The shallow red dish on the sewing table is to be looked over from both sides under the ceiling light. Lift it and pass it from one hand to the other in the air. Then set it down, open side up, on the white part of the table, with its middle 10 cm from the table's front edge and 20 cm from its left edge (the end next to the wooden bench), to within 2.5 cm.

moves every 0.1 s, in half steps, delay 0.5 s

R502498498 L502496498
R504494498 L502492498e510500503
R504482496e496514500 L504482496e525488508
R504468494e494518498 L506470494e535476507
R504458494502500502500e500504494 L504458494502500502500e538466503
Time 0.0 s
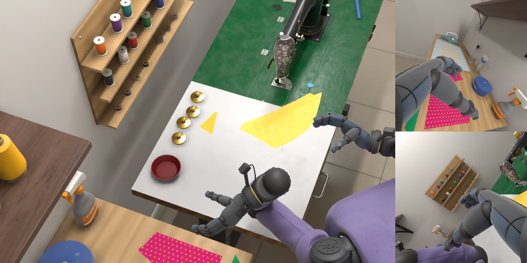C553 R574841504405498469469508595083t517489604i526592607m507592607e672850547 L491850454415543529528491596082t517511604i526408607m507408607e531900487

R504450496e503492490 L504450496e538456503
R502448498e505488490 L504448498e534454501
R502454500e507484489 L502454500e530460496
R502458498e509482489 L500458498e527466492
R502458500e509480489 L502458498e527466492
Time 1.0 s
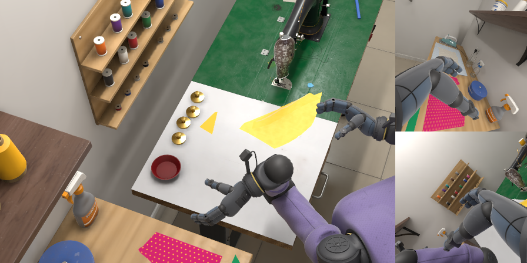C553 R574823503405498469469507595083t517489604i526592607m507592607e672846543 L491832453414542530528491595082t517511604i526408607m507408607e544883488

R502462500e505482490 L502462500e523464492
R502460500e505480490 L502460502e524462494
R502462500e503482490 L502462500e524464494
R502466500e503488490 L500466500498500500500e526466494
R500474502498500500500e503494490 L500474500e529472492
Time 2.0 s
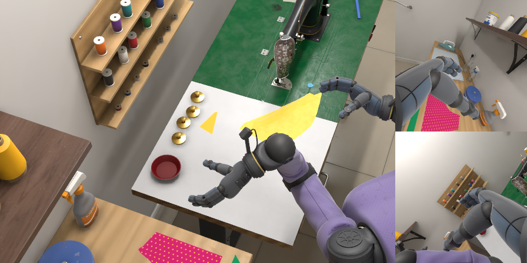C553 R574803504405498469469507595083t517489604i526592607m507592607e675833537 L491812454414543529528492596082t517511604i526408607m507408607e556862485

hold
hold
L502494498
L500492496
L498490496502498502500
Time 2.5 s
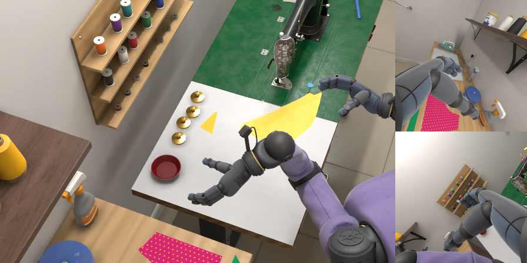C553 R574802505405498469469508595083t517489604i526592607m507592607e675834536 L491811454414543529528492596082t517511604i526408607m507408607e560860484

L496488496502496506500e485506493
L496484496503494508500e481508491
L494482496505494508500e481504491
L494480494505494508500e477504492
L491480493505494510500e475504490
L489476493505494512500e473506488
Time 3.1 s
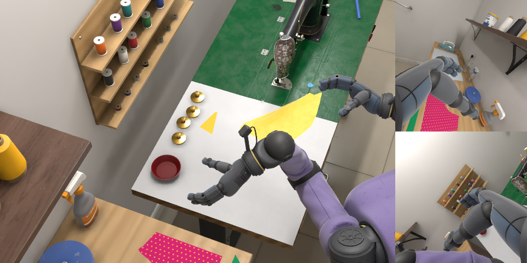C553 R574802504405498469469508595083t517489604i526592607m507592607e674834536 L490810454414542529528491596082t517511604i526408607m507408607e559859484

L490474495505492514500e469504486
L489472493505492514500e467506484
L487472493507492516500e465504483
L487468493507490516500e462504481
L487468491505490516500e458504477
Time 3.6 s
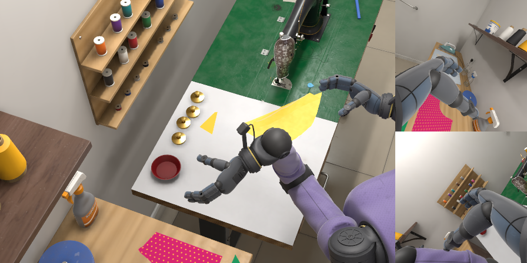C553 R574802504405498469469508595083t517489604i526592607m507592607e675834536 L488806453409534525523490597082t517511604i526408607m507408607e553860482

L487466491505490518500e456502473
L485466491507490519500e456502471
L485464491508490521500e455500467
L485464489506488522500e453500463
L485466487506488522500e453500459
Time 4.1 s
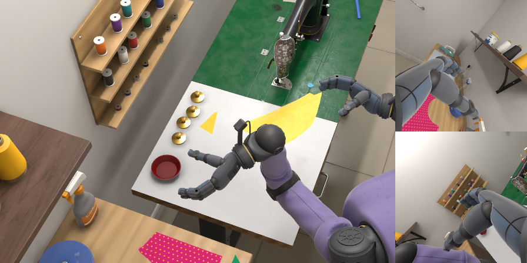C553 R574802504405498469469508595083t517489604i526592607m507592607e675834536 L484798452404521519516487598082t517511604i526408607m507408607e543861478

L483466489504488522500e453498457
L485464487500488522500e452498453
L485464487494488525500e452500447
L487464487488486525500e453502441
L489462489480486526500e457502435
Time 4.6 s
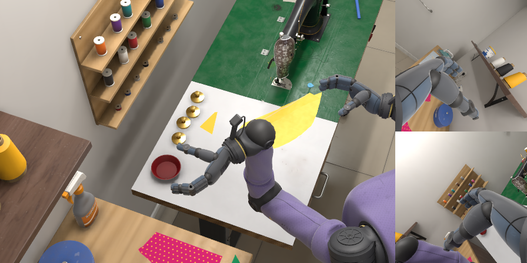C553 R574802504405498469469508595083t517489604i526592607m507592607e675834536 L479789449400501509508483598082t517511604i526408607m507408607e531860469

L492460495468486526500e461504429
L498460504454482526500e464508422
L506460522438478525500e468510418
L515462543422474526500
L525472566410472525500
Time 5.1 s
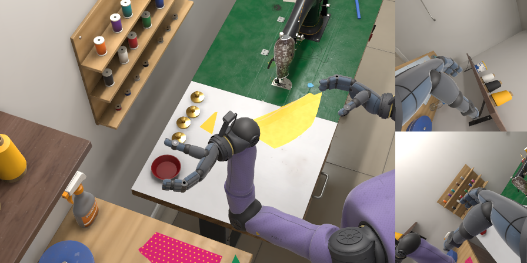C553 R573802504405498469469508595083t517489604i526592607m507592607e674834536 L474780446402480497499488599082t517511604i526408607m507408607e517860455

L530488584404468525500e483500409
L536508602400466528500e490496415
L539530613398464530500e490486419
L541554619398464534500e490476421
L541582621399466540500e492466426
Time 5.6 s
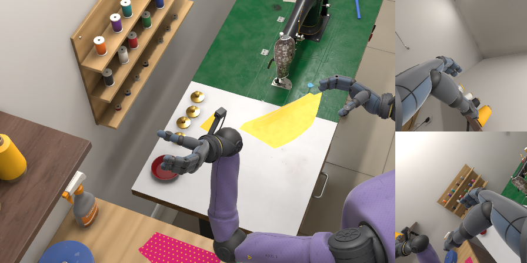C553 R573802504405498469469508595083t517489604i526592607m507592607e674834536 L474769451411454497479536591082t517511604i526408607m507408607e507862432

L539608617397468544500e495458434
L538626605399474546500e496454444
L539636587405484545500e497452456
L537634567413494541500e498452468
L536620545422502532500e498460480
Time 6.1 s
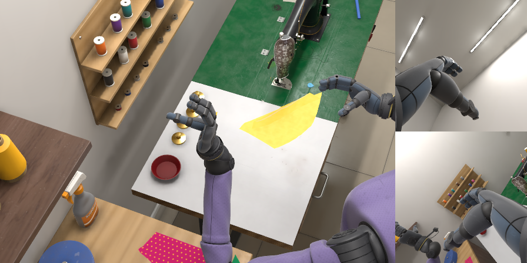C553 R573802504405498469469508595083t517489604i526592607m507592607e675834536 L483775481423440522442580515082t517511604i526408607m507408607e503858408

L534598528433508521500e499474488
L533574514444510508500e500486496
L530550504452510496500e500494498
L528532494457508489500e500504498
L525520486461504485500e502508498
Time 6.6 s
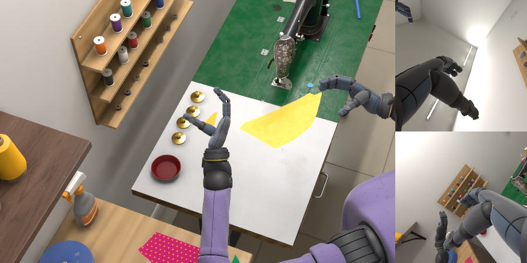C553 R573802504405498469469508595083t517489604i526592607m507592607e675834536 L493810509440449562421527445082t517511604i526408607m507408607e502846394

L519514481463500485500e500500498
L512514475463496489500e500494496
L506522469460492495500e500488494
L499532464454490503500e498472494
L493546458447488516500e496456496
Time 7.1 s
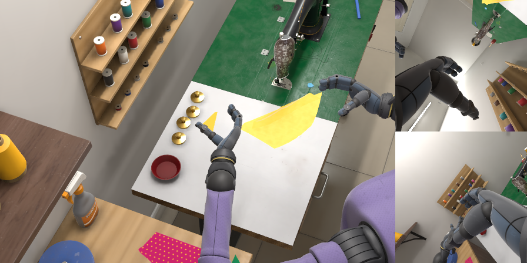C553 R573802504405498469469508595083t517489604i526592607m507592607e675834536 L500831514450485585415493448082t517511604i526408607m507408607e503842391

L486554453442490530500e494438498
L480558447435492543500
L476560444430496551500
L471550440430502553500
L473536440432506551500e504418530
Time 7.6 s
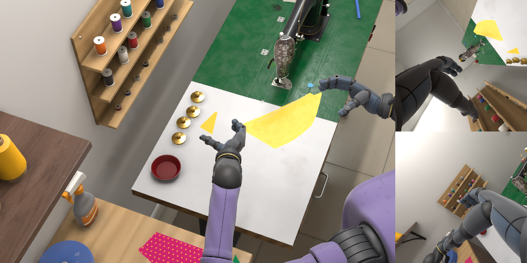C553 R573802504405498469469508595083t517489604i526592607m507592607e675834536 L502839507445521581417479449082t517511604i526408607m507408607e503841390

L474524444434506549500e505424538
L476512450436508549500e510422547
L481500455437508547500e510430549
L485490459439508545500e512440555
L487484467441510543500e514444559
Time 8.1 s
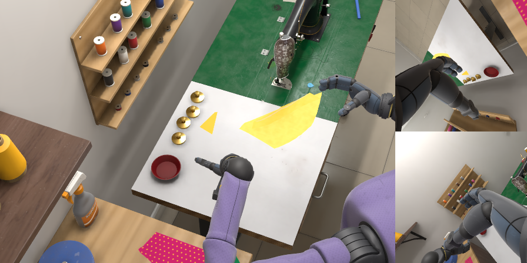C553 R573802504405498469469508595083t517489604i526592607m507592607e675834536 L495855492428537558441423476082t517511604i526408607m507408607e502823392

L492478475445512542500e517452561
L497476482447512540500e517458561
L499476488447514538500e517468563
L502476494447516536500e517474561
L504476500446518534500e518478559
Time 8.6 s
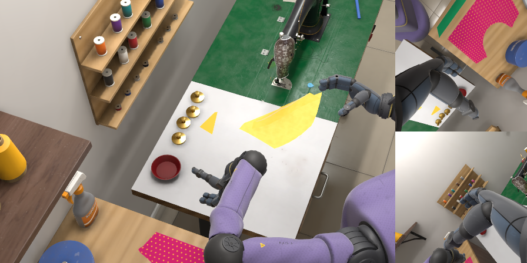C553 R573802504405498469469508595083t517489604i526592607m507592607e675834536 L488858478415531542483408534082t517511604i526408607m507408607e504804404

L506480506446518530500e520482559
L509484509448518528500e518488557
L509488511450518526500e518492553
L511492511452518524500e516494547
L511494511455516519500e515498541
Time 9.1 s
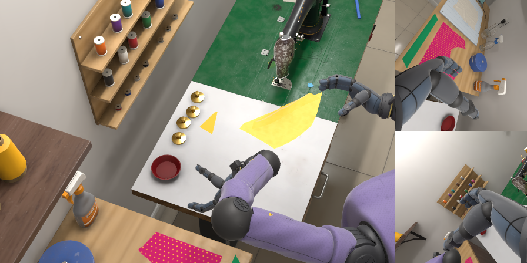C553 R573802504405498469469508595083t517489604i526592607m507592607e675834536 L486852474411519541521438576082t517511604i526408607m507408607e509794419

L509494509461514517500e515498535
L509498509465510515500e513500533
L509498509469510512500e510502527
L509498507473508512500e510502525
L508498505477506510500e510502523
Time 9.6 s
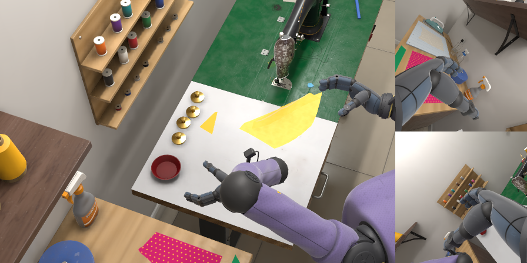C553 R573802504405498469469508595083t517489604i526592607m507592607e675834536 L487849477414518547546490588082t517511604i526408607m507408607e514790433

L508500505481506507500e507502519
L506498504484506507500e505502514
L506498502486504507500
L504498502490502505500
L504498500494502502500
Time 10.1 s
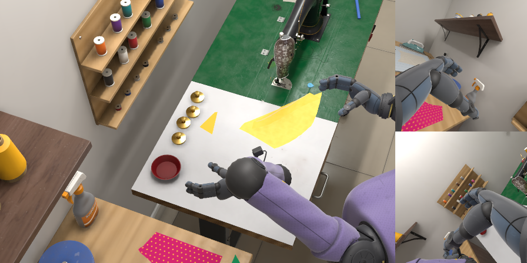C553 R573802504405498469469508595083t517489604i526592607m507592607e674834536 L489849480416523549554525580082t517511604i526408607m507408607e517790441

hold
hold
L502496500
hold
hold
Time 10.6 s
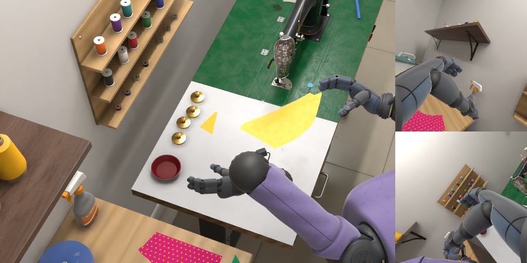C553 R573802504405498469469508595083t517489604i526592607m507592607e674834536 L490850482417525549555540573082t517511604i526408607m507408607e519790445

hold
hold
L506494496
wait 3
L493500492508498497500t500492501i500508500m500508500
L485502487517496493500t500489501i500512500m500512500
L478506480527494488500t500488501i500512500m500512500
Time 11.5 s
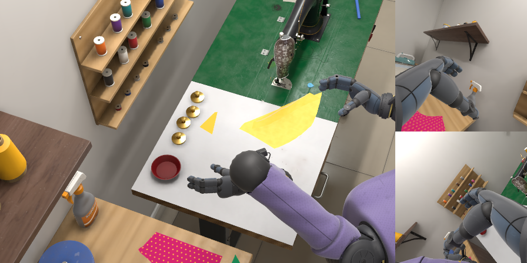C553 R573802504405498469469508595083t517489604i526592607m507592607e675834536 L491849482417525549555541572082t517511604i526408607m507408607e519790445

L476506476533494485500t500487500i500511500m500511500
L476508476533494485500t500487500i500512500m500512500
L476508474533494487500t500487500i500512500m500512500
L478508474535494487500t500487500i500512500m500512500e472522446
L480508475535494485500t500489500i500512500m500512500e476520446
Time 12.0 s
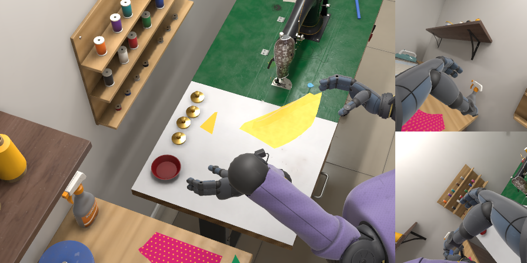C553 R573802504405498469469508595083t517489604i526592607m507592607e675834536 L489850480417524550555535575075t517505605i526414607m507414607e518790442

L480508477535494485500t500497499i500503499m500501499e489506461
L482508477533494485500t501487497i500509497m500505498e495500466
L484508477533492485500t500498500i500503500m500503500
L486510477533492487500
L486510479535492487500t500495499i500505499m500502500
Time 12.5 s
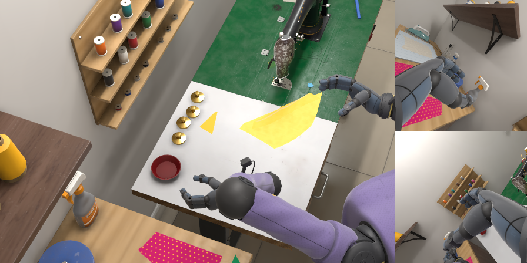C553 R573802504405498469469508595083t517489604i526592607m507592607e675834536 L482853474417519552553502585039t517486606i526432607m507432607e510794428

L489510483535492485500t500502500i500500501m500499500
L491510483533492487500t500492498i500506498m500503499
L493510484533492487500t500504501i500499501m500499501
L495512486533492487500
L497512488533492487500
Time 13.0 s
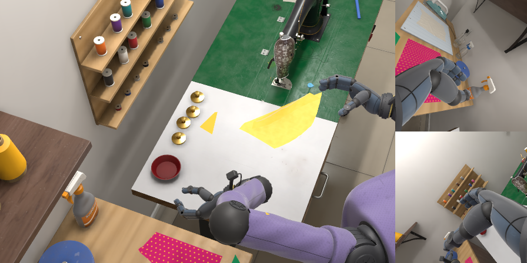C553 R573802504405498469469508595083t517489604i526592607m507592607e675834536 L476856468416513552546467583021t517477605i526441606m507441606e507797415

L499510490533490487500
L499510492533490487500
L500512494533490487500
L502512496535490485500
L502512496533488485500
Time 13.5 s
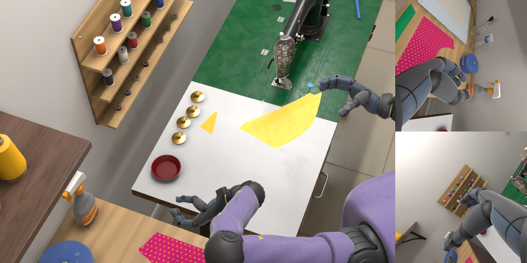C553 R573802504405498469469508595083t517489604i526592607m507592607e675834536 L473860464413508549533436570019t517476605i526442606m507442606e504806402

L504510498533488487500
L504512500533490487500
L504510500533490487500
L504510500533488485500
L504510500531488486500
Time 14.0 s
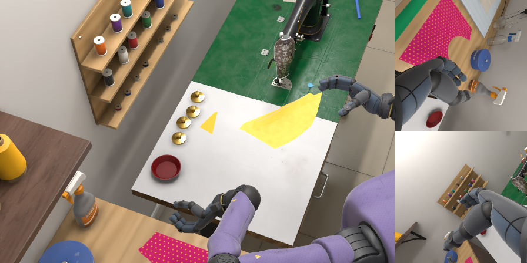C553 R573802504405498469469508595083t517489604i526592607m507592607e675834536 L472864462410505542518414547022t517479605i526441607m507441607e503814393

L504510502531488486500
L504508502533488485500
L504508502533488485500
L504510504531488486500
L504510504531488486500
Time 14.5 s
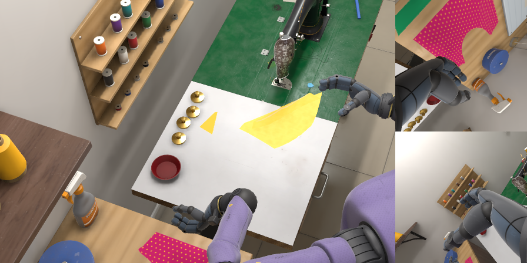C553 R573802504405498469469508595083t517489604i526592607m507592607e675834536 L472868462406505533502402518022t517479605i526441607m507441607e504815390

L504508504533488485500
L504508506533488485500
L504508506531488486500
L505508508531488486500
L505508508531488484500
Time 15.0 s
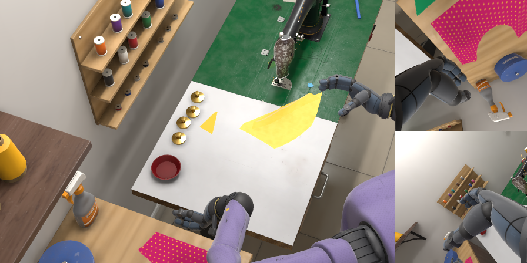C553 R573802504405498469469508595083t517489604i526592607m507592607e675834536 L473872463403509524487402487022t517479605i526441607m507441607e505814387

L505510510531488484500
L503510510531486484500
L503508510531486484500
L503508512531488484500
L503508514531488484500
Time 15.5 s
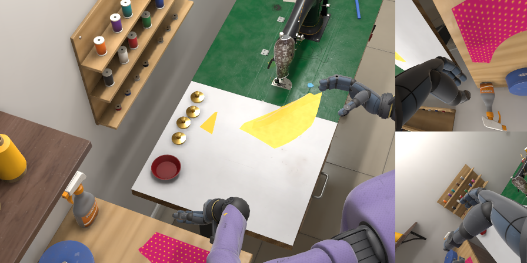C553 R573802504405498469469508595083t517489604i526592607m507592607e675834536 L473876465403517516478413456022t517479605i526441607m507441607e506814385

L503508516531486484500
L503510516531486484500
L501510518531486484500
L504510520529486484500
L504510522529486484500
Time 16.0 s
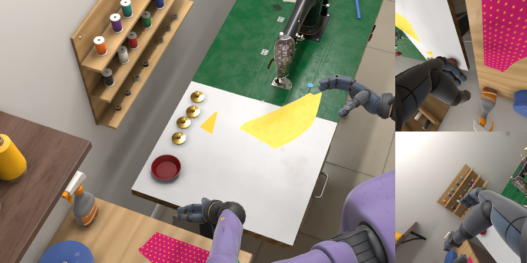C553 R573802504405498469469508595083t517489604i526592607m507592607e675834536 L473879468405528511473435429022t517479605i526441607m507441607e506817383

L502510524531486482500
L502510524531486482500
L502512526529484484500
L502512528529484484500
L502514530529484482500
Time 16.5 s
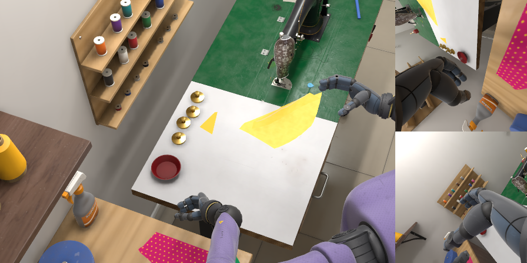C553 R573802504405498469469508595083t517489604i526592607m507592607e675834536 L473883473409541508475463411022t517479605i526441607m507441607e505822384

L502514532529484482500
L501514534529484482500
L501516534529484482500
L501516536529484484500
L503518538529484484500
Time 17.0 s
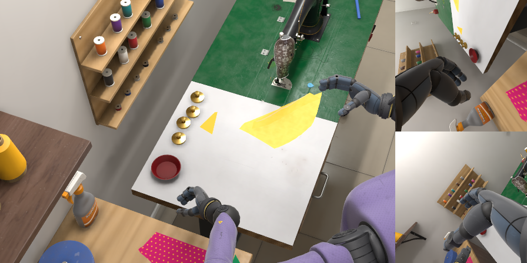C553 R573802504405498469469508595083t517489604i526592607m507592607e675834536 L473888481416553509486493401022t517479605i526441607m507441607e503829387

L503520540529484482500
L501522540529484482500
L501522542529484482500
L501522544529484482500
L501524544529484482500
